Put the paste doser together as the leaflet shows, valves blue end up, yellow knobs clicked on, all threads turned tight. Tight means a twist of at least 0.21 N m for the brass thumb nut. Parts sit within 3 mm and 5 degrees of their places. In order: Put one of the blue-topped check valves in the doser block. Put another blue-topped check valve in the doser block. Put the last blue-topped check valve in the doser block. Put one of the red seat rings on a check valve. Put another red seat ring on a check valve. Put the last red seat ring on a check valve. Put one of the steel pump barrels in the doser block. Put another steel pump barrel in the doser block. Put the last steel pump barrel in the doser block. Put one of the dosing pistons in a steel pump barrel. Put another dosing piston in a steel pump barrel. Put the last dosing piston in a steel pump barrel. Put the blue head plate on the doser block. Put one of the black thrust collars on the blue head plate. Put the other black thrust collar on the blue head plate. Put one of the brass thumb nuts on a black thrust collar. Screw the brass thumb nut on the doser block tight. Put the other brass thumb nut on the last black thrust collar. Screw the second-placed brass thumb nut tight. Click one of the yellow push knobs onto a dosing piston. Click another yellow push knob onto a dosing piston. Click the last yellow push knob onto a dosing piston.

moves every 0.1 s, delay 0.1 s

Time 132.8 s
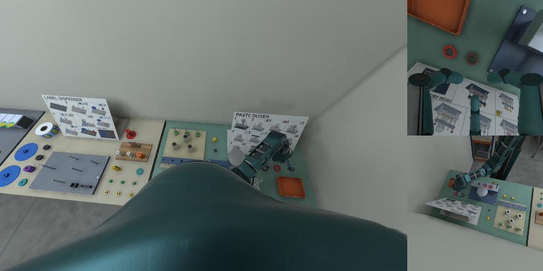C561 R596693315500600500403500523048t500468637i528516637m472516636e530638276

hold
R500501501
R500505500e500506500
R500513499e500514500
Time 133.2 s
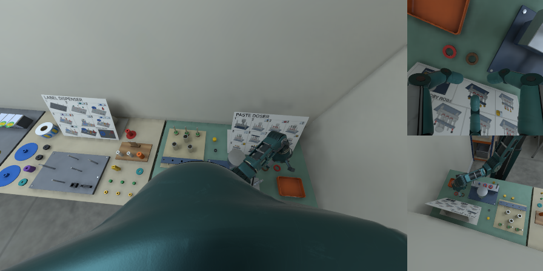C561 R596693314500600499403500523048t500468637i528516637m472516637e530638275

R500520499e500520500
R500525500e500521500
R500526501e500521500
R500523501e500521500
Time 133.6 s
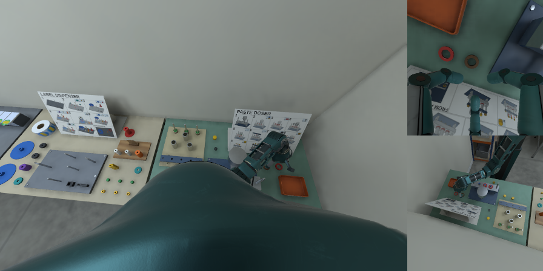C561 R596693315500600500403500523048t500468637i528516637m472516636e530640276

R500520500e500521500
R500520499e500521500
R500520499e500521500
R500516500e500521500
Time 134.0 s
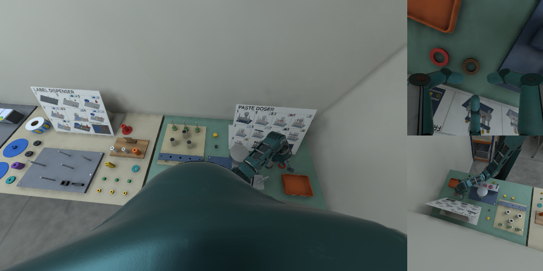C561 R596694315500600500403500523048t500468637i528516637m472516636e530638275

R500508501e500514500
hold
R500499500
hold
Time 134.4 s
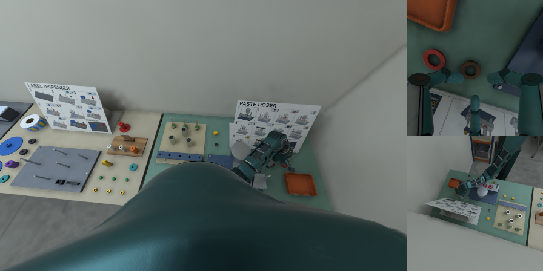C561 R596692314500600500403500523048t500468637i528516637m472516636e530638275

hold
R508502499500501500500
R517502497
R527503496500501500500
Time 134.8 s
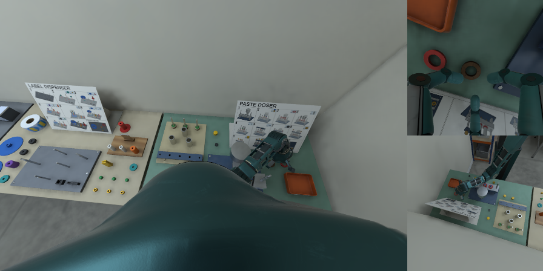C561 R598693314500600500403500524048t500468637i528516637m472516637e531638276

R535503496501502500500
R535502496501502500500
R531501496500502500500
R523501497
